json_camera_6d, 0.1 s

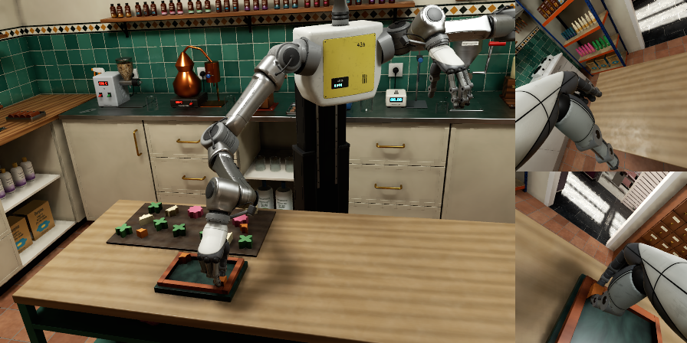R -101 288 1210, 7 91 40, -31 40 -86, 6, tips 16 35 134, 17 65 135, 7 49 68, -11 47 60. L 537 -211 1304, 7 91 40, -34 -36 87, 104, tips 9 10 133, 25 -112 135, 6 -113 135, -11 -113 131. Base. Camera 1631, -7 -91 -40
{"right": {"position": [-0.101, 0.288, 1.210], "rotation": [0.948, 0.062, -0.313, -0.311, 0.401, -0.862], "gripper": 0.006, "thumb": [0.016, 0.035, 0.134], "index": [0.017, 0.065, 0.135], "middle": [0.007, 0.049, 0.068], "ring": [-0.011, 0.047, 0.060]}, "left": {"position": [0.537, -0.211, 1.304], "rotation": [-0.937, 0.200, -0.288, -0.343, -0.359, 0.868], "gripper": 0.104, "thumb": [0.009, 0.010, 0.133], "index": [0.025, -0.112, 0.135], "middle": [0.006, -0.113, 0.135], "ring": [-0.011, -0.113, 0.131]}, "base": [0.000, 0.000, 0.000]}

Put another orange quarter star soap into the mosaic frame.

{"right": {"position": [-0.101, 0.289, 1.210], "rotation": [0.948, 0.061, -0.313, -0.311, 0.401, -0.862], "gripper": 0.000, "thumb": [0.017, 0.045, 0.131], "index": [0.018, 0.055, 0.132], "middle": [0.007, 0.049, 0.068], "ring": [-0.011, 0.047, 0.060]}, "left": {"position": [0.537, -0.211, 1.304], "rotation": [-0.937, 0.199, -0.288, -0.343, -0.358, 0.868], "gripper": 0.104, "thumb": [0.009, 0.010, 0.133], "index": [0.025, -0.112, 0.135], "middle": [0.006, -0.113, 0.135], "ring": [-0.011, -0.113, 0.131]}, "base": [0.000, 0.000, 0.000]}
